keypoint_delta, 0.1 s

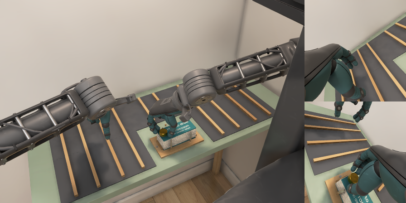R 0 579 556, 1 100 1, -87 0 49, 33, tips 15 22 125, 24 70 125, 7 70 125, -10 41 63. L -176 523 529, -1 100 2, 42 2 -91, 61, tips 15 -9 124, 24 -85 125, 6 -85 125, -10 -40 66. Base. Camera 1469, -4 63 77, 100 6 0

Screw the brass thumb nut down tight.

R502498502498500515496500484t500501500i500500500m500500500r500499503 L500499501501500495497500503t500500500i500500499m500500500r500500500 B500500500
